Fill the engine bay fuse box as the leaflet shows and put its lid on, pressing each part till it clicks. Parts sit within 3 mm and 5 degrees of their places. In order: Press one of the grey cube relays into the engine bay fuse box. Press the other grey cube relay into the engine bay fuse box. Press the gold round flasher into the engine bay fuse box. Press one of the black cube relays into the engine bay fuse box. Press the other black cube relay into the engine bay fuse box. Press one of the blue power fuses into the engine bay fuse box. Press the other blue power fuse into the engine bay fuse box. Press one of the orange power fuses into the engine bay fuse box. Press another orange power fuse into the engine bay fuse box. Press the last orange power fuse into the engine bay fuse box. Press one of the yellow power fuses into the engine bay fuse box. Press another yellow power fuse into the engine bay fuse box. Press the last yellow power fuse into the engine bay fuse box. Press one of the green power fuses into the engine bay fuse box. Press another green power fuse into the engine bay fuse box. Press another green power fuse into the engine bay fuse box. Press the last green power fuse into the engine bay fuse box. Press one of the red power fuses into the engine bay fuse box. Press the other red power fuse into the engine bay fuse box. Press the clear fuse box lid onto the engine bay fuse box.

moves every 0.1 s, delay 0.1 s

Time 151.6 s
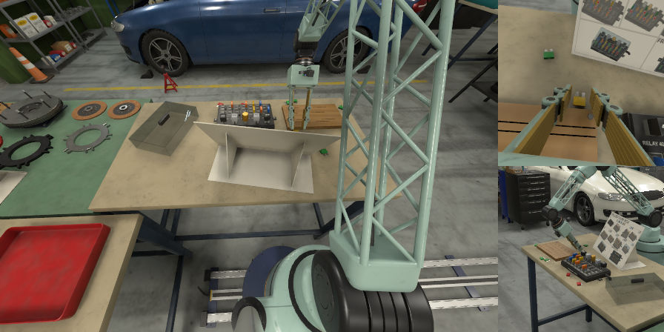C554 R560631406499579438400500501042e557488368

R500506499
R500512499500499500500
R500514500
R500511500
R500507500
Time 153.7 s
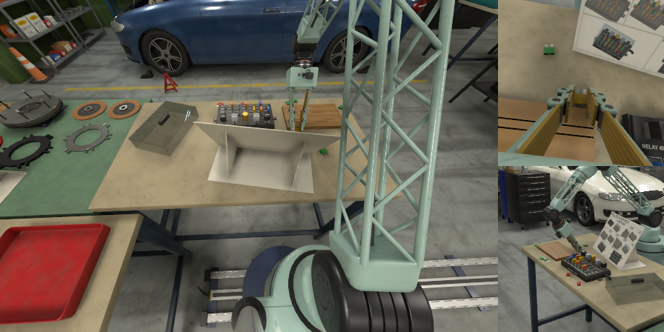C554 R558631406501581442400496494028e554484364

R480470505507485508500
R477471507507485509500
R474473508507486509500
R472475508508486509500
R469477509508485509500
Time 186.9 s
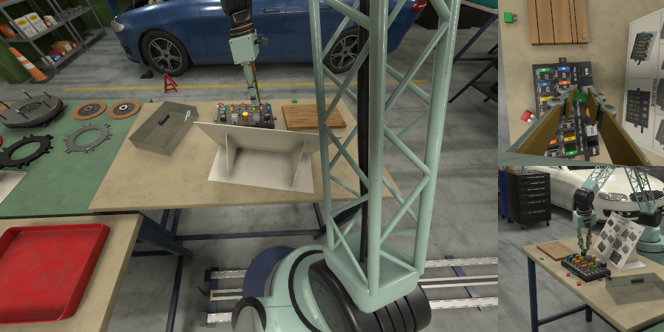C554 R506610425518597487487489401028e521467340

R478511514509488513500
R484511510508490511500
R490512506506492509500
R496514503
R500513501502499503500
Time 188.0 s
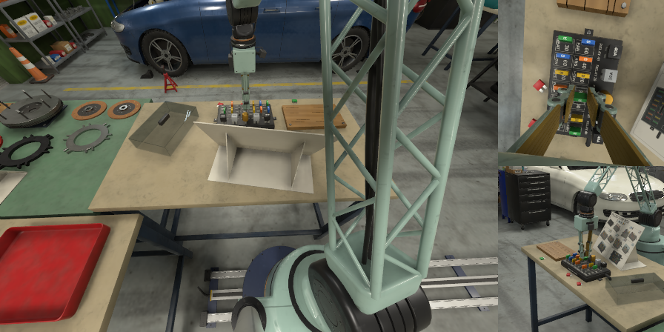C554 R498618430503600501504501400028e524465338

R500508500
R500505500
R502503500501500500500
R505502500
R506500500
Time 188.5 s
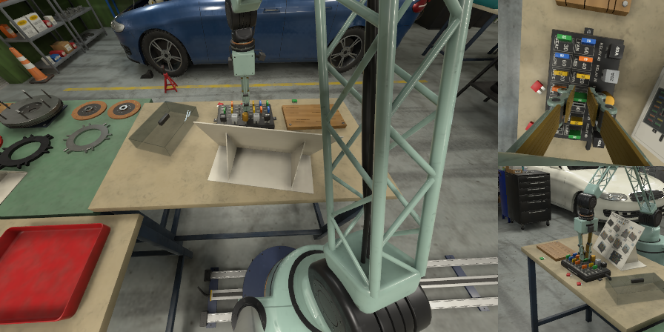C554 R498621430504600500504500400028e523466340

R507498501
R507499501
R507500501500500499490
R505501500
R502502500
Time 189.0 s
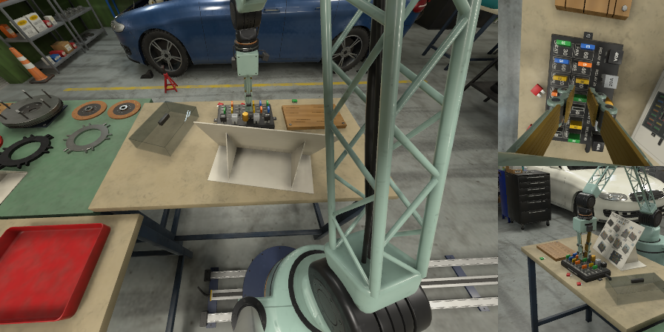C554 R501621430503600500504500400029e525465339

R501504500
R500507500
R500510500
R499513500
R499513500
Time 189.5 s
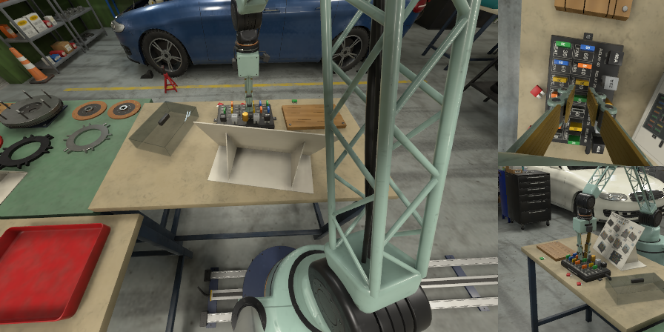C554 R501622430503600501504501400028e525466341

hold
hold
R500503500
R500499500
R500498500
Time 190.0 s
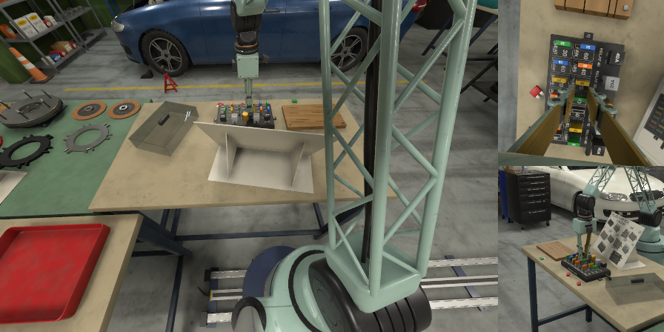C554 R501623430504600500504500400028e525466340

hold
hold
R500498500500500501510
R500498500500500500507
hold
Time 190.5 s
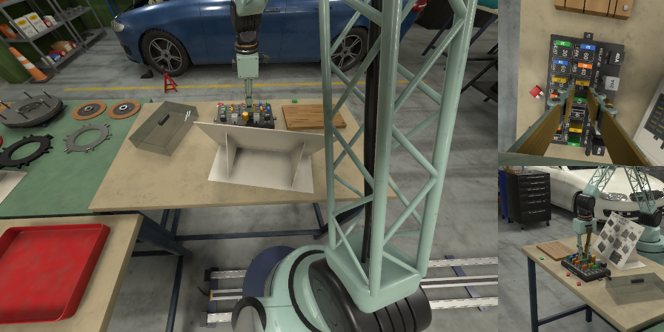C554 R501622430504600501504500400038e525466340

R499500500
R500495500
R500485500500501500500
R504481502499505500500
R508485506499511500500
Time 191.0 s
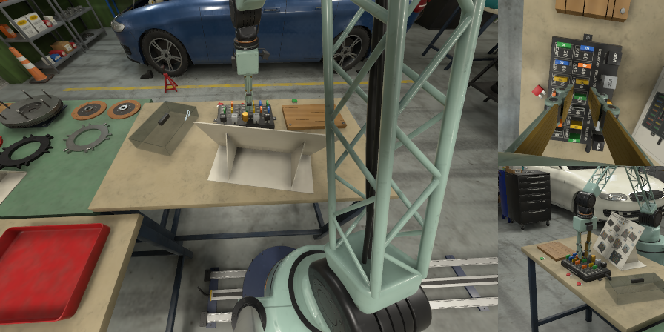C554 R502617431504600500501500400035e525464338

R514493510498516499507
R518495511498518499500
R522496514499518498500
R524497516499518498500
R526499518499518498500
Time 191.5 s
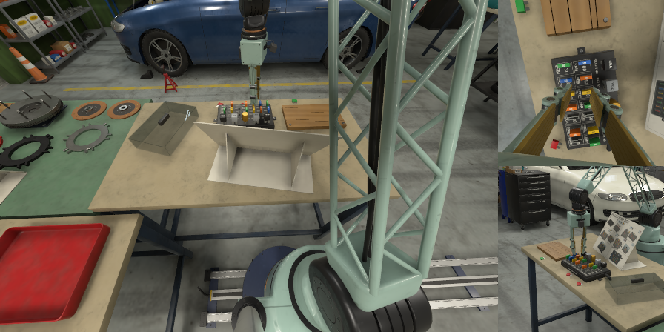C554 R511614437505600496470498405042e530466343

R530502520499518499500
R531502520499517499500
R533503521499518498500
R533505522499518498500
R534507523499518498500
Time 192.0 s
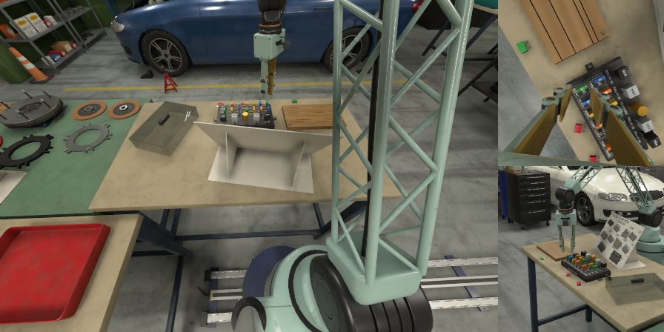C554 R528615448505600492440496420042e538473352

R535507523500518498500
R535509523500517498500
R534509522499517498500
R533511523499518497500
R532511521500518497500
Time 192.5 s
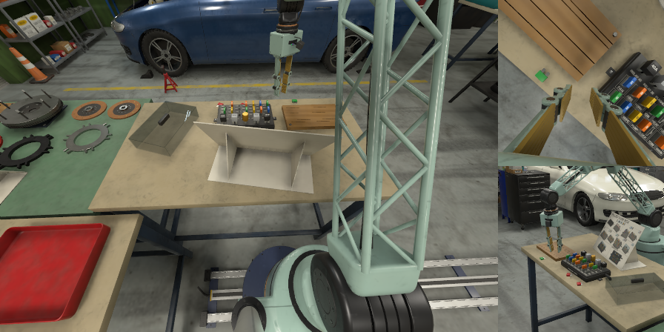C554 R546619460504599487417496444042e547484364

R532512521500518498500
R530513519500517498500
R527514518500517498500
R524514516500517498500
R522514515500518498500
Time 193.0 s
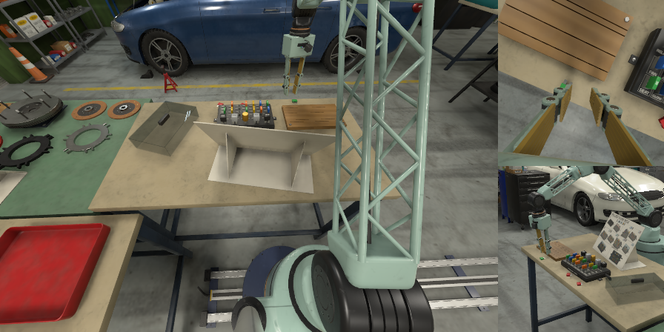C554 R562626470502599484403498474042e556495375

R518514512500517498500
R514512509500514498500
R510510506500510499500
R505508504500508499500
R503503502
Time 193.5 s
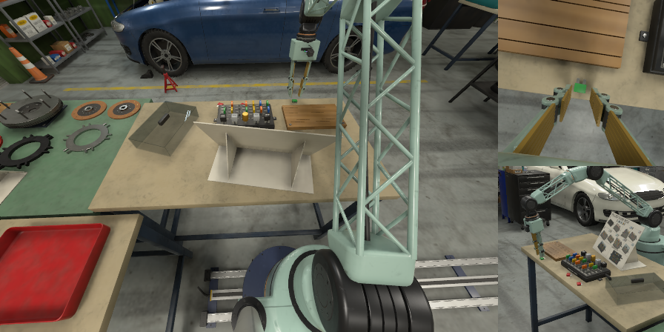C554 R568632474500598482400499498042e561503380

R501501501501502499500
hold
hold
hold
R500506500
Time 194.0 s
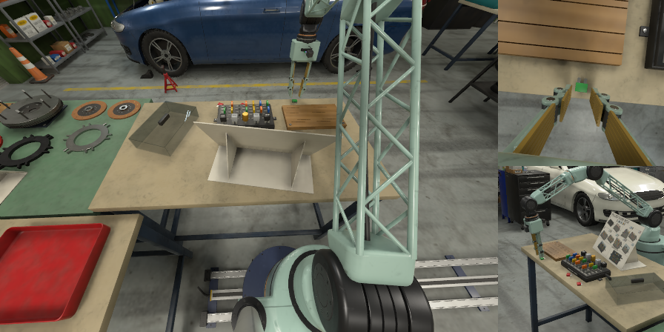C554 R569632474500599483400500500042e561503380

R500512500
R500514500
R500511500
R500507500
R500505500
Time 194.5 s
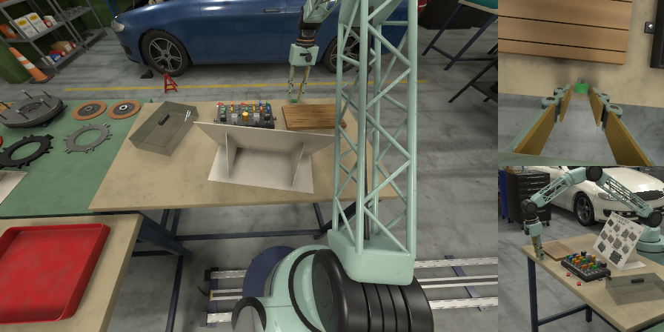C554 R569638474500599483400500500042e561505381

hold
R500501500500499500481
hold
R500501500500500500500
hold
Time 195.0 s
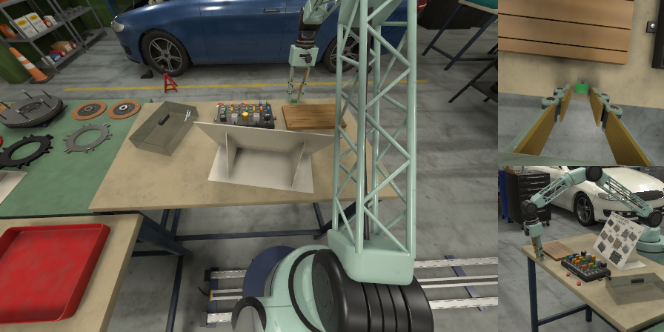C554 R569638474500599483400500499034e561505382

hold
hold
R500499500
R498492500501498501494
R496484499502496502500
R491479496505492505500
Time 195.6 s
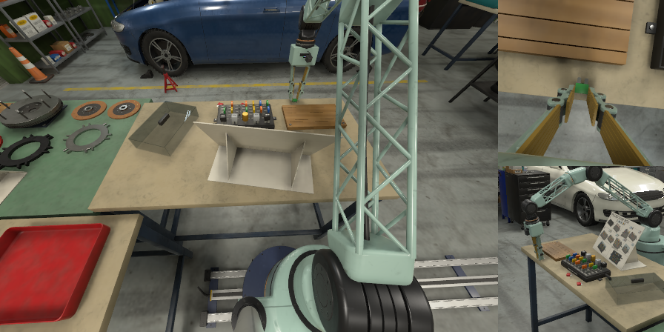C554 R568635474500599484400499497028e561503380

R486480494506488507500
R482479492507486509500
R478479492508485509500
R475480490508485510500
R472481489508485510500
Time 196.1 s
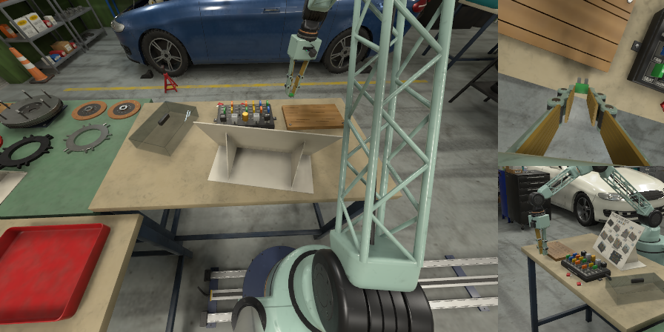C554 R558624470489599497405488470028e560487368

R469482488507485510500
R467483486507485510500
R465484485507485510500
R464485485507485510500
R462487486507485510500
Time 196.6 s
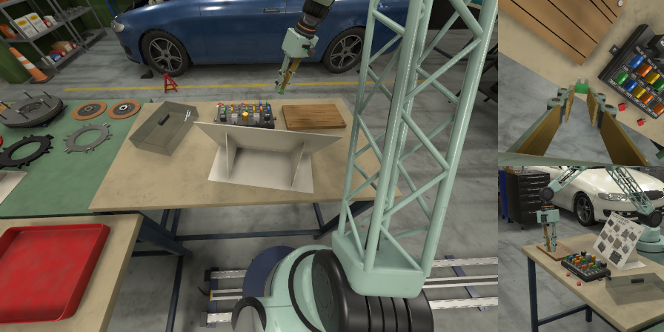C554 R540616463473596506420481443028e558476356

R462489485507485510500
R462490485507485510500
R462491484507484510500
R461492485507484511500
R461494485507484511500
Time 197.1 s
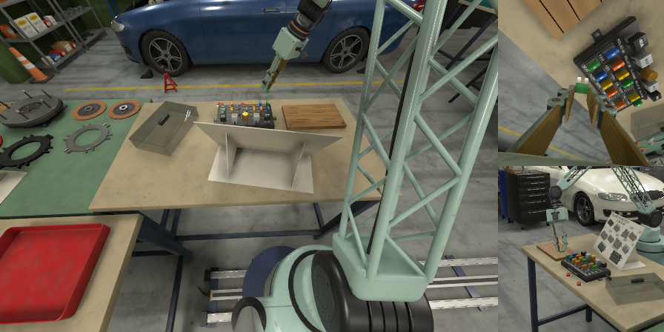C554 R520611455457590509442480421028e554469349

R463497485507485510500
R465498486507485510500
R467500486508485511500
R468502487508484511500
R470504488507484510500
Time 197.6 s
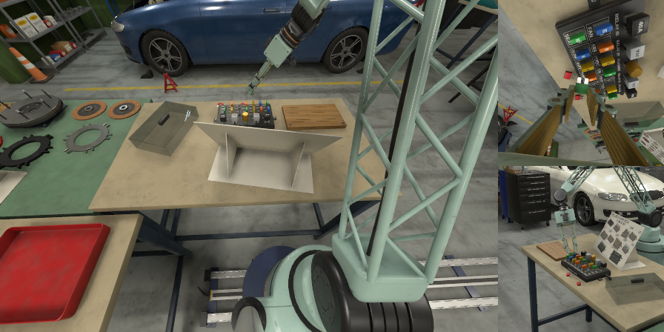C554 R502610448441580508469487406028e552469348

R472506489507484510500
R475509490507485510500
R479510491507485510500
R484510494506486509500
R488511496505488508500
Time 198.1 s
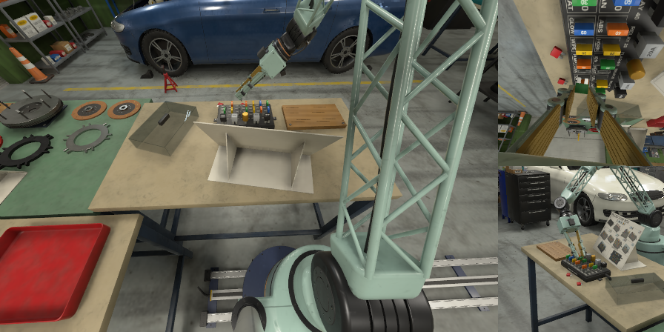C554 R490614443429570500497497400028e551475355

R493514498503493506500
R497514499
R500509500
R500503500500500500500
hold
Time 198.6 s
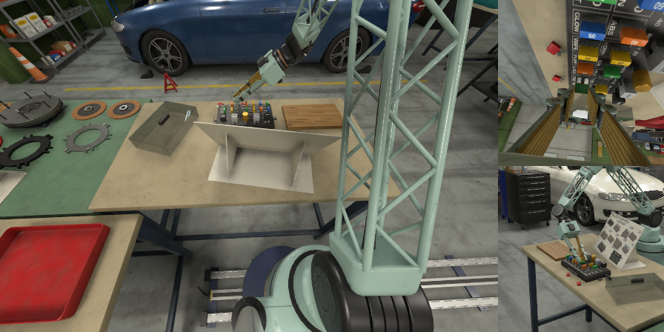C554 R488619442425566497504500400028e551480361

hold
R500503500
R500507500
R500508500
R501506500
